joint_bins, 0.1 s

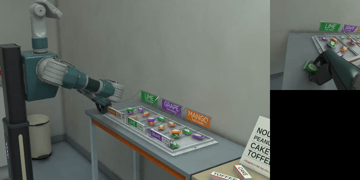R joints 65 -1 -98 95 23 -98 142, 478 189 6, 24 33 -91, 81 -59 0, 24, tips 16 19 124, 15 72 125, 6 44 68, -10 41 60, -22 40 55. Torso joints 663. Base. Camera -481 -1747 713, 50 82 -26, 85 -52 -1

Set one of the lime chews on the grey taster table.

128 128 128 129 128 127 128 78 128 128 128 128 128 128 128 128 128 128 128 128 128 128 128 128 128 128 128
